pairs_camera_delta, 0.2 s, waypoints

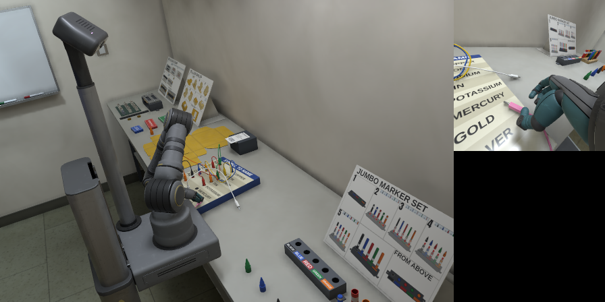R -124 204 1666, 39 49 78, 86 11 -49, 13, tips 14 22 91, 14 57 92, 5 37 62. Base. Camera 981, -14 -88 -45

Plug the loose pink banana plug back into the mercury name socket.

position x=+9 y=+13 z=+21 rotation rx=+0.1 ry=-0.5 rz=-0.4 grip=+1 thumb thumb_x=+0 thumb_y=+0 thumb_z=+0 index index_x=-1 index_y=+0 index_z=+0 middle middle_x=+0 middle_y=+0 middle_z=+0 | base forward=+0 left=+0 turn_left=+0.0
